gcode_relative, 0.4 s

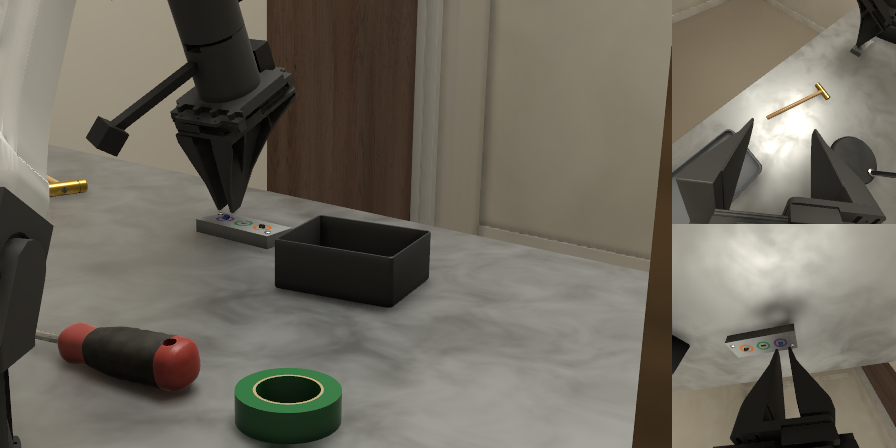R 451 -57 30, 37 4 -93, -14 99 -1, 13. L 369 315 118, 58 -50 -65, -72 -68 -12, 75. Camera -179 -813 291, 69 67 -28, 70 -71 2

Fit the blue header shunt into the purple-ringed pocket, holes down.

T1 G91 G1 X0.3 Y-0.9 Z0.0 A-0.5 B0.0 C1.3 S12.8
